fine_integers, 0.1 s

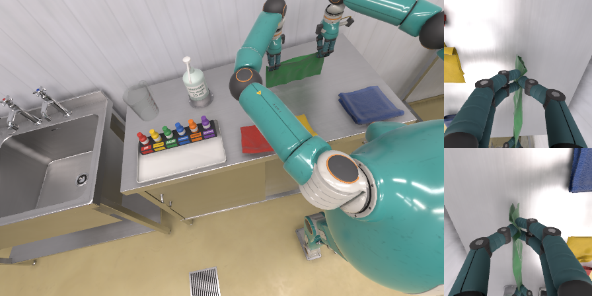R 595 -20 1043, 7 1 -100, -100 0 -7, 0, tips 0 -9 145, 12 3 146, -12 2 146. L 597 186 1044, 7 0 -100, 100 0 7, 0, tips 0 8 145, 12 -4 146, -12 -3 146. Base. Camera -119 417 1665, 53 6 -85, -18 -97 -18
59533,-2013,104336,-21772,21845,-700,0,0,-882,14463,1151,345,14582,-1152,205,14579,59702,18574,104382,21824,21827,741,0,0,830,14507,1151,-386,14632,-1152,-348,14593,0,0,0

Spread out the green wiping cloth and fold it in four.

59587,-2146,104236,-21752,21892,-716,59,0,1571,13054,1152,-1512,13560,-1151,-1658,13493,59708,18738,104300,21812,21868,752,0,0,-1660,12963,1152,1563,13483,-1151,1546,13519,1,12,-1
